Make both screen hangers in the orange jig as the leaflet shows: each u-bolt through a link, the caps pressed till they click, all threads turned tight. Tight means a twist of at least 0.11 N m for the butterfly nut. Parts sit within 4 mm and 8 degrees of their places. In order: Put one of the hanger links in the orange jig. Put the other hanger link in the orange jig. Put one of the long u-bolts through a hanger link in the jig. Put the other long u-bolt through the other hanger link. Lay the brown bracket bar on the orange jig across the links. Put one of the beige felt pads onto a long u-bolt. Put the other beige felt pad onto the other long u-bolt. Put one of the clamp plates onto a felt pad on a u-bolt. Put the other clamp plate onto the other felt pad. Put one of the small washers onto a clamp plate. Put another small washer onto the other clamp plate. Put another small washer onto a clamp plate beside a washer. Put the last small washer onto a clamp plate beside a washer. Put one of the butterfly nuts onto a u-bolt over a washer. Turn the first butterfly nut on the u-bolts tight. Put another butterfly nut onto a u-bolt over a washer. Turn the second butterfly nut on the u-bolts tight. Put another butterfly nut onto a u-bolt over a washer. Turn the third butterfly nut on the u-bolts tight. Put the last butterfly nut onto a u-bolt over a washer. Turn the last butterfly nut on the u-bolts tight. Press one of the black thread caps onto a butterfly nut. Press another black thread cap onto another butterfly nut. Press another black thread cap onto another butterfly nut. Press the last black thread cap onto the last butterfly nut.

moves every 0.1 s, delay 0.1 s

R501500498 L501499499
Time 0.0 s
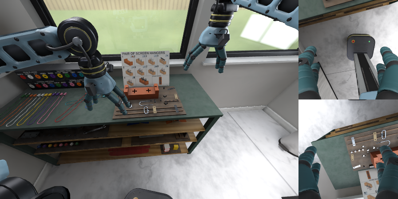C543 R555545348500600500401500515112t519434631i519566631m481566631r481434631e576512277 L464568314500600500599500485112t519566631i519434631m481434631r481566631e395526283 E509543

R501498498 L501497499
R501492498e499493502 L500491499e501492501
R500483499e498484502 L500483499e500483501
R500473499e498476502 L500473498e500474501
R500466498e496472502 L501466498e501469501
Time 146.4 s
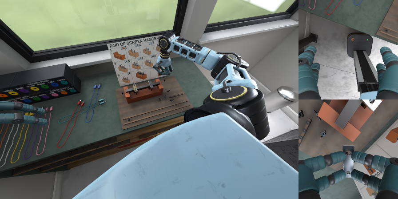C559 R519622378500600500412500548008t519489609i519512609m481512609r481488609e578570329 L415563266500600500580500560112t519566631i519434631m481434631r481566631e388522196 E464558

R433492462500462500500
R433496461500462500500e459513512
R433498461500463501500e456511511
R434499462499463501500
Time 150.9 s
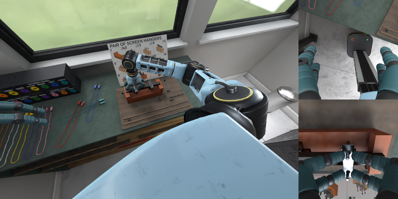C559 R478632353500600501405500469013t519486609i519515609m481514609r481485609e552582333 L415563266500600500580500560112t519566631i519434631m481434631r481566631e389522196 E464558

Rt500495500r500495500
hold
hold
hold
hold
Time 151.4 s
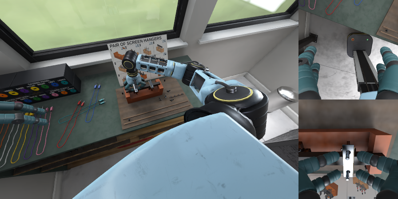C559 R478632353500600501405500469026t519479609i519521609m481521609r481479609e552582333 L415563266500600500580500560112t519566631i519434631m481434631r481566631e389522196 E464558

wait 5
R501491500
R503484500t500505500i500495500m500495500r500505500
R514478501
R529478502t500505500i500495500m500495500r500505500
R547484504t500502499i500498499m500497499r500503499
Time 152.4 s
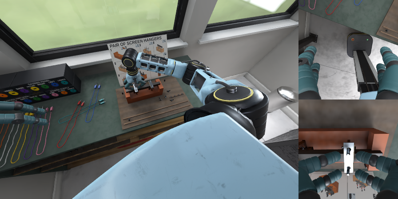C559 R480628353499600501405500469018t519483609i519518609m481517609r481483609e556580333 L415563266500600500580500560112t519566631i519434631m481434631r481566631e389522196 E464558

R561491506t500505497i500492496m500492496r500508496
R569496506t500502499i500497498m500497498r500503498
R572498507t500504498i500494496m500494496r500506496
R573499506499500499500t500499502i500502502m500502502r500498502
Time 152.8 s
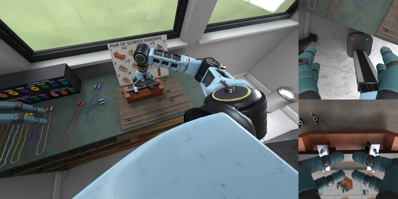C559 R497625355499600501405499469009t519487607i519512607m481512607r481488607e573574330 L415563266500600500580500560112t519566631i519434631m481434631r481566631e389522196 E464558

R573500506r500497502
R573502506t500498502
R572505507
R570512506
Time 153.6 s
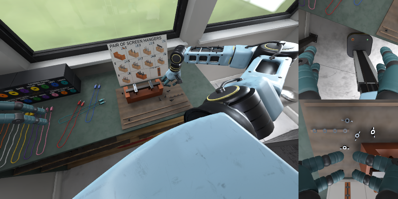C559 R538631360499600500405499469012t519486609i519514609m481514609r481486609e597550318 L415563266500600500580500560112t519566631i519434631m481434631r481566631e388522196 E464558

R555537504
R546532503
R535525502
R522515501
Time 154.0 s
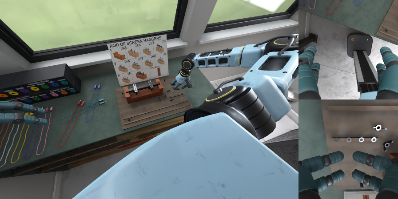C559 R557643362499600500405499469012t519486609i519514609m481514609r481485609e600545315 L415563266500600500580500560112t519566631i519434631m481434631r481566631e388522196 E464558

hold
hold
hold
hold
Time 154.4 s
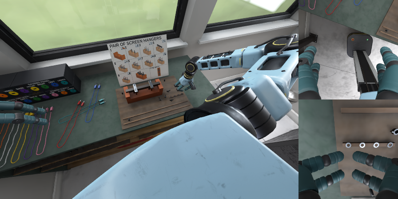C559 R561646362500600500405500469012t519486609i519514609m481514609r481485609e600544315 L415563266500600500580500560112t519566631i519434631m481434631r481566631e388522196 E464558

hold
hold
hold
R499499498
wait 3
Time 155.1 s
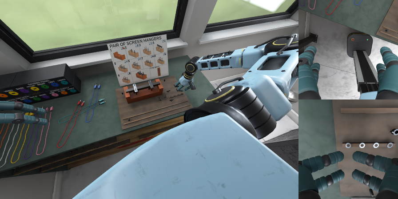C559 R561646362500600500405500469012t519486609i519514609m481514609r481485609e600544315 L415563266500600500580500560112t519566631i519434631m481434631r481566631e388522196 E464558

R499508500
R499517500
R499524500
R500525500
R500521500
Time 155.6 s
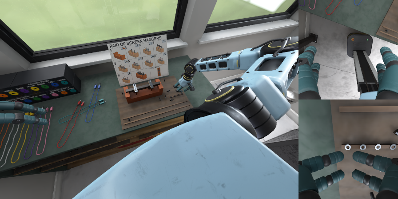C559 R560651362500600500405500469012t519486609i519514609m481514609r481485609e599549316 L415563266500600500580500560112t519566631i519434631m481434631r481566631e388522196 E464558

R500515499
R500509498500500500500
hold
hold
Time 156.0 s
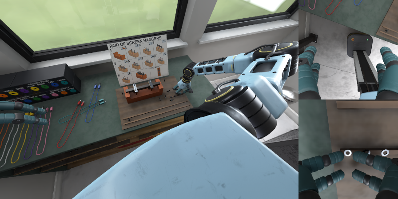C559 R560656362500600500405500469012t519486609i519514609m481514609r481485609e598552317 L415563266500600500580500560112t519566631i519434631m481434631r481566631e388522196 E464558

hold
hold
Rt500505500i500495500m500495500r500505500
hold
Rm500495500
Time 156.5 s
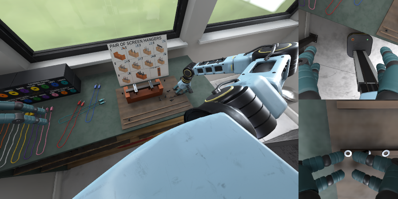C559 R560656362500600500405500469006t519489608i519512608m481511609r481488609e598552317 L415563266500600500580500560112t519566631i519434631m481434631r481566631e388522196 E464558

Rt500504500i500496500m500495500r500505500
Rt500504501i500496501m500495500r500505500
Rt500500501i500500501m500495500
Rm500500499r500500499
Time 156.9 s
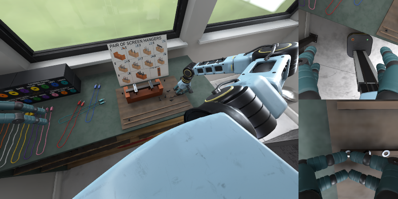C559 R560656363500600500405500469002t519491609i519510609m481506610r481493609e598552317 L415563266500600500580500560112t519566631i519434631m481434631r481566631e388522196 E464558

Rt500502498i500497497m500498498r500502498
Rt500503497i500495496m500496496r500504496
Rt500504497i500494496m500495496r500505496
R499501499m500495496
hold
hold
R500502499
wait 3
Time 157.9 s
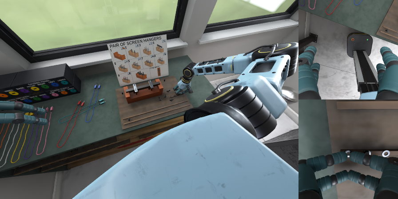C559 R561656363500600500405500469002t519491608i519510608m481505608r481494607e598552317 L415563267500600500580500560112t519566631i519434631m481434631r481566631e388522196 E464558

hold
R500497499
R499492499
R497481499
R493469500
R483457501
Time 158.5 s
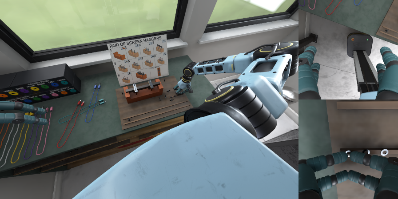C559 R560653362500600500405500470002t519492608i519510609m481505608r481494607e599549316 L415563266500600500580500560112t519566631i519434631m481434631r481566631e388522196 E464558

R473450503
R464445504
R460444505
R454446506
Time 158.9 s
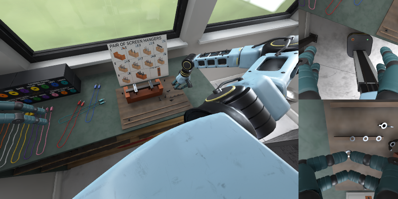C559 R553640363500600500405500469002t519492608i519510609m481505608r481494607e599546316 L415563266500600500580500560112t519566631i519434631m481434631r481566631e388522196 E464558

R449452507
R441464508
R435477509e467549528
R431488509e456552531
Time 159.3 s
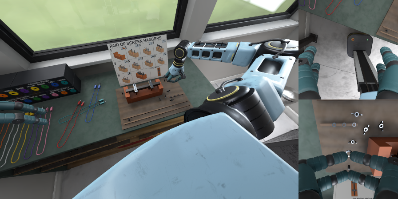C559 R536624366500600500405500469002t519492608i519510609m481505608r481494607e594556321 L415563266500600500580500559112t519566631i519434631m481434631r481566631e388522196 E464558

R429494510
R429497509
R432498508t500503498i500493495
R443498506
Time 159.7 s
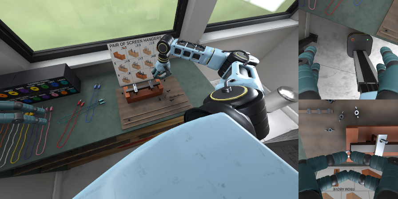C559 R515622369500600499405500470002t519492608i519510609m481505608r481494607e577570330 L415563266500600500580500559112t519566631i519434631m481434631r481566631e388522196 E464558

R457499504
R474499502
hold
hold
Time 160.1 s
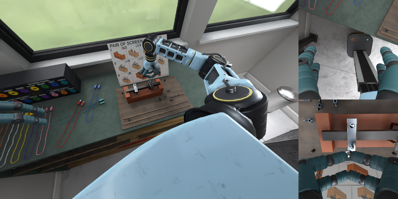C559 R502622371500600499405500469002t519492608i519510609m481505608r481494607e568574333 L415563266500600500580500559112t519566631i519434631m481434631r481566631e389522196 E464558

hold
hold
hold
hold
hold
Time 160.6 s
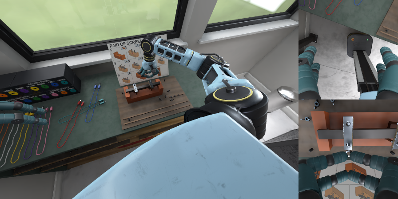C559 R501622371500600500405500469002t519492608i519510609m481505608r481494607e567574333 L415563266500600500580500559112t519566631i519434631m481434631r481566631e389522196 E464558

hold
R501500499
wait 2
R501506498500500504500
R501512497500500508500
R501515497500500508500
R501514498
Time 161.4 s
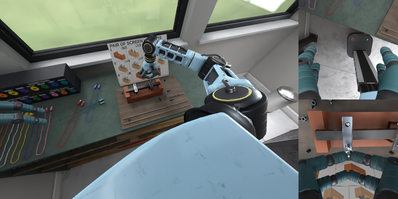C559 R501625371494600500405495469002t519492608i519510609m481505608r481494607e570574332 L415563266500600500580500560112t519566631i519434631m481434631r481566631e389522196 E464558

R500511499500500503500
R500508499
hold
hold
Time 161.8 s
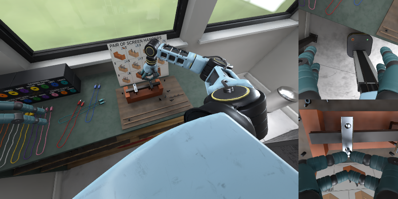C559 R501628371492600500405492469002t519492608i519510609m481505608r481494607e571575331 L415563266500600500580500560112t519566631i519434631m481434631r481566631e389522196 E464558

hold
hold
Rt500502499i500494496m500497498r500503498
Rt500501500i500498499m500499500r500501500
Rt500499500i500501500m500501500r500499500
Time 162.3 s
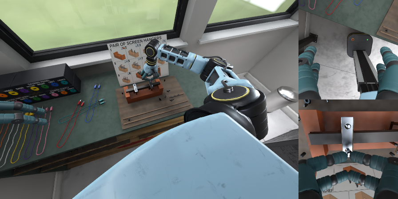C559 R501628371492600500405492469002t519491609i519510609m481506608r481493607e571575331 L415563266500600500580500560112t519566631i519434631m481434631r481566631e389522196 E464558

Rt500497500i500504500m500503500r500497500
Rt500494499i500506500m500505499r500495499
Rt500494500m500508500r500493500
Rm500508501r500493501
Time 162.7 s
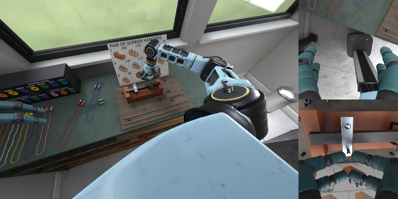C559 R501628371492600500405492469012t519486608i519514609m481510608r481489607e571575331 L415563266500600500580500560112t519566631i519434631m481434631r481566631e389522196 E464558

Ri500502500
Rr500497501
hold
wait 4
R501490499
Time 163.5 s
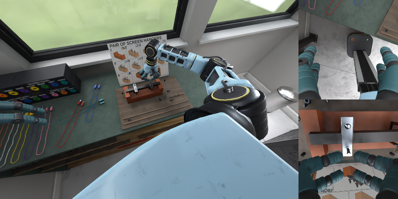C559 R501628371492600500405492469015t519485609i519516609m481516609r481484609e571575331 L415563266500600500580500560112t519566631i519434631m481434631r481566631e389522196 E464558

R504481498
R521479495500500499500t500502499i500497498m500497498r500503498
R541483491500500498500t500500501i500499500m500500501r500500501
R560490487500500497500t500502499i500497498m500497498r500503498
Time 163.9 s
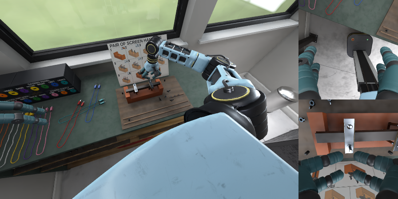C559 R506623370492600500405493470013t519486608i519515608m481515608r481485608e576572330 L415563266500600500580500560112t519566631i519434631m481434631r481566631e389522196 E464558

R570495485500500497500t500503498i500495497m500495497r500505497
R575501483500500497500t500500501i500500501m500500501r500500501
R575507483500500496500
R569521484499500496500
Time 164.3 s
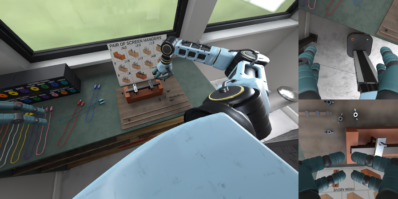C559 R527623365495600501405496470011t519486609i519513608m481513608r481487608e592558322 L415563266500600500580500560112t519566631i519434631m481434631r481566631e388522196 E464558

R562535486t500499500
R555547488499500497500
R549552489
R540547491500500498500
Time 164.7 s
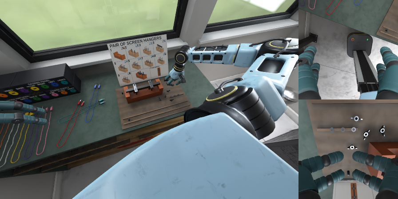C559 R545636362498600500405498470013t519485609i519514609m481514609r481485609e598548317 L415563266500600500580500560112t519566631i519434631m481434631r481566631e388522196 E464558

R530537492
R519523494
hold
hold
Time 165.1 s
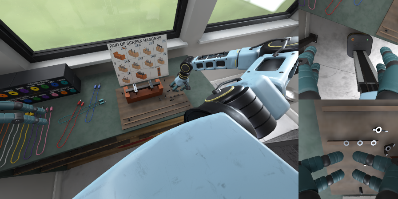C559 R553646360499600500405499470013t519485609i519514609m481515609r481485609e599547316 L415563266500600500580500560112t519566631i519434631m481434631r481566631e388522196 E464558

R501501499500500499500
hold
hold
hold
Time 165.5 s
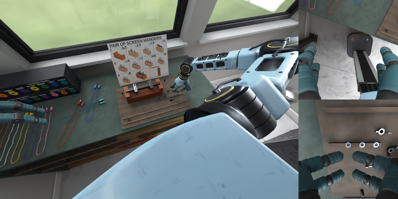C559 R553646360500600499405500470013t519485609i519514609m481515609r481485609e599547316 L415563266500600500580500560112t519566631i519434631m481434631r481566631e388522196 E464558

hold
hold
R499499499
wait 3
R500507499
R500516499
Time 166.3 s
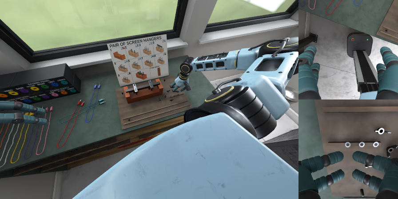C559 R553646360500600500405500470013t519485609i519514609m481515609r481485609e599548316 L415563266500600500580500560112t519566631i519434631m481434631r481566631e388522196 E464558

R500523499
R500525499501500500500
R500521498
R500516498
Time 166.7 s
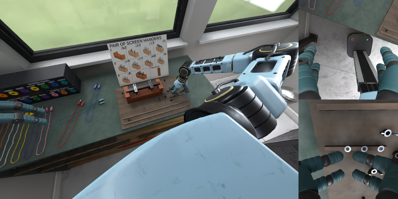C559 R553654360500600500405500470013t519485609i519514609m481515609r481485609e598553317 L415563266500600500580500560112t519566631i519434631m481434631r481566631e388522196 E464558

hold
hold
hold
Rt500505501i500495501m500495500r500505500
hold
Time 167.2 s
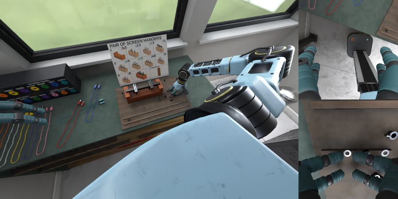C559 R553656360500600500405500470013t519485609i519514609m481514609r481485609e597554318 L415563266500600500580500560112t519566631i519434631m481434631r481566631e388522196 E464558

R501501499m500495500r500505500
Rt500505500i500495500m500495500r500505500
Rt500505500i500495500m500495500r500505500
Rt500505500i500495500m500495500r500505500
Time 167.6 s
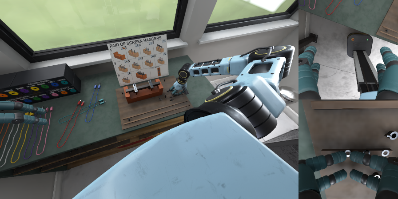C559 R553656360500600500405500470002t519491609i519509609m481509609r481491609e597554318 L415563266500600500580500560112t519566631i519434631m481434631r481566631e388522196 E464558

Rt500501498i500498498m500499498r500501498
Rt500502497i500495496m500497497r500502497
Rt500504496i500493494m500495495r500504495
hold
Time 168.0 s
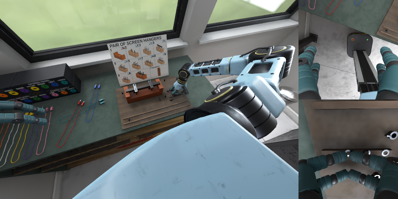C559 R553656360500600500405500470002t519491609i519509609m481507609r481493609e597554318 L415563266500600500580500560112t519566631i519434631m481434631r481566631e388522196 E464558

R500501499
hold
R500502499
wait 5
R500497499
R499491499
R496480499
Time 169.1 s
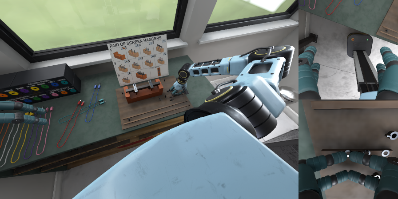C559 R553655360500600500405500470002t519491609i519509609m481506608r481494607e597554318 L415563266500600500580500560112t519566631i519434631m481434631r481566631e388522196 E464558

R490468499
R478457500
R465451500
R455448500
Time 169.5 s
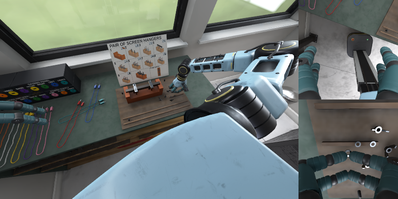C559 R548644360500600500405500470002t519491609i519509609m481506608r481494607e598550317 L415563266500600500580500559112t519566631i519434631m481434631r481566631e388522196 E464558

R450447501
R445449501
R441454501
R435464501e464543525
